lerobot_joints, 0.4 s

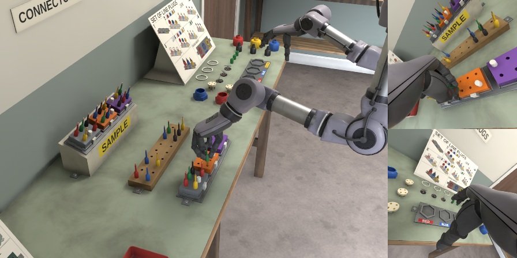R joints 0 -10 110 -11 -60 2, 514 -233 142, 23 0 -97, 97 -10 23, 96, tips 15 -12 123, 26 105 124, 5 106 125, -16 106 122, -40 102 103. L joints -6 9 103 -20 -71 31, 419 402 70, -11 18 -98, -87 -50 0, 2, tips 15 -38 123, 21 -54 125, 5 -55 125, -12 -42 56, -28 -40 52. Torso joints 547. Base. Camera -78 1185 786, 47 -68 -56, -82 -57 0
{"right_j1.pos": 0.0, "right_j2.pos": -10.2, "right_j3.pos": 110.1, "right_j4.pos": -11.3, "right_j5.pos": -59.6, "right_j6.pos": 2.3, "right_grip.pos": 100, "right_thumb_x.pos": 15.0, "right_thumb_y.pos": -12.1, "right_thumb_z.pos": 123.1, "right_index_x.pos": 25.9, "right_index_y.pos": 105.4, "right_index_z.pos": 124.4, "right_middle_x.pos": 5.0, "right_middle_y.pos": 106.3, "right_middle_z.pos": 125.3, "right_ring_x.pos": -16.1, "right_ring_y.pos": 106.2, "right_ring_z.pos": 121.7, "right_little_x.pos": -39.7, "right_little_y.pos": 102.0, "right_little_z.pos": 103.2, "left_j1.pos": -6.3, "left_j2.pos": 9.3, "left_j3.pos": 103.0, "left_j4.pos": -19.9, "left_j5.pos": -70.7, "left_j6.pos": 31.2, "left_grip.pos": 2, "left_thumb_x.pos": 14.8, "left_thumb_y.pos": -37.6, "left_thumb_z.pos": 123.2, "left_index_x.pos": 21.0, "left_index_y.pos": -53.6, "left_index_z.pos": 125.4, "left_middle_x.pos": 5.0, "left_middle_y.pos": -55.4, "left_middle_z.pos": 124.9, "left_ring_x.pos": -11.7, "left_ring_y.pos": -42.3, "left_ring_z.pos": 56.1, "left_little_x.pos": -27.6, "left_little_y.pos": -39.6, "left_little_z.pos": 51.7, "t1.pos": 546.8, "forward.pos": 0.0, "left.pos": 0.0, "turn_left.pos": 0.0}

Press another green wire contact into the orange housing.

{"right_j1.pos": 0.0, "right_j2.pos": -10.3, "right_j3.pos": 110.1, "right_j4.pos": -11.3, "right_j5.pos": -59.6, "right_j6.pos": 2.3, "right_grip.pos": 100, "right_thumb_x.pos": 15.0, "right_thumb_y.pos": -12.0, "right_thumb_z.pos": 123.1, "right_index_x.pos": 25.9, "right_index_y.pos": 105.4, "right_index_z.pos": 124.4, "right_middle_x.pos": 5.0, "right_middle_y.pos": 106.3, "right_middle_z.pos": 125.3, "right_ring_x.pos": -16.1, "right_ring_y.pos": 106.2, "right_ring_z.pos": 121.8, "right_little_x.pos": -39.7, "right_little_y.pos": 102.0, "right_little_z.pos": 103.2, "left_j1.pos": -6.4, "left_j2.pos": 9.2, "left_j3.pos": 101.5, "left_j4.pos": -20.2, "left_j5.pos": -69.2, "left_j6.pos": 31.8, "left_grip.pos": 0, "left_thumb_x.pos": 19.8, "left_thumb_y.pos": -68.6, "left_thumb_z.pos": 107.2, "left_index_x.pos": 19.0, "left_index_y.pos": -35.1, "left_index_z.pos": 117.2, "left_middle_x.pos": 5.0, "left_middle_y.pos": -39.9, "left_middle_z.pos": 116.6, "left_ring_x.pos": -11.6, "left_ring_y.pos": -42.3, "left_ring_z.pos": 56.0, "left_little_x.pos": -27.4, "left_little_y.pos": -39.7, "left_little_z.pos": 51.6, "t1.pos": 546.8, "forward.pos": 0.1, "left.pos": -0.1, "turn_left.pos": 0.0}
